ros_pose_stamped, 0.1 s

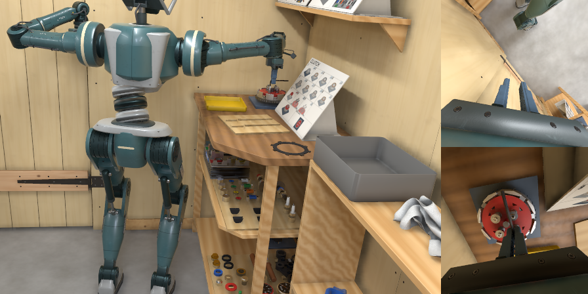R 465 -546 963, 1 0 -100, -96 -27 -1, 4. L 300 360 1036, 0 0 -100, -82 58 0, 22. Base. Camera -1669 -475 1388, 93 7 -35, 10 -99 7
right_pose: {position: {x: 0.4647, y: -0.5463, z: 0.9630}, orientation: {x: -0.798, y: 0.603, z: -0.004, w: 0.001}}
right_gripper: {position: 0.0040}
left_pose: {position: {x: 0.2998, y: 0.3600, z: 1.0356}, orientation: {x: 0.461, y: -0.888, z: -0.001, w: 0.002}}
left_gripper: {position: 0.0216}
base: {forward: 0.0000, left: 0.0000, turn_left: 0.000}

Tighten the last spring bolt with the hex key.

right_pose: {position: {x: 0.4606, y: -0.5471, z: 0.9610}, orientation: {x: -0.690, y: 0.723, z: -0.004, w: 0.001}}
right_gripper: {position: 0.0005}
left_pose: {position: {x: 0.3001, y: 0.3598, z: 1.0357}, orientation: {x: 0.461, y: -0.888, z: -0.002, w: 0.002}}
